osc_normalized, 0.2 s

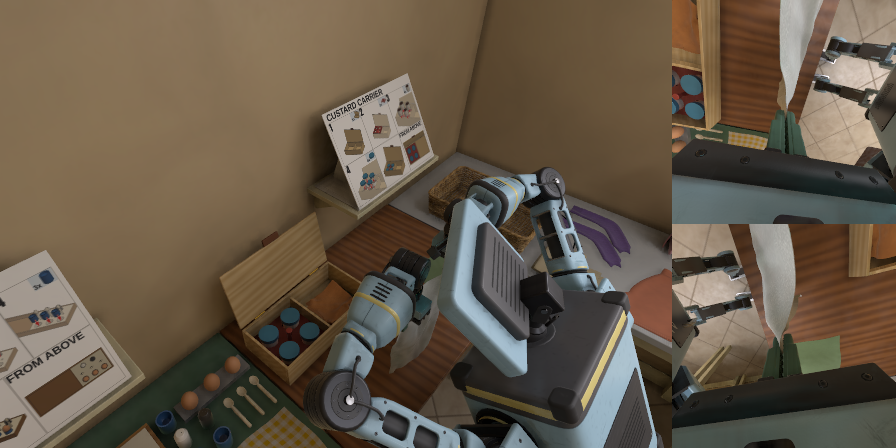R 382 -117 281, 0 0 -100, 100 1 0, 2. L 381 102 282, 0 -4 -100, -100 -1 0, 2. Base. Camera 82 678 1141, 51 -57 -65, -74 -67 0

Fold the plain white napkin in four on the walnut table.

[0.000, 0.000, 0.000, 0.000, 0.000, 0.000, 1.00, 0.003, 0.024, 0.000, 0.000, 0.000, 0.000, 0.99, 0.000, 0.000, 0.000]
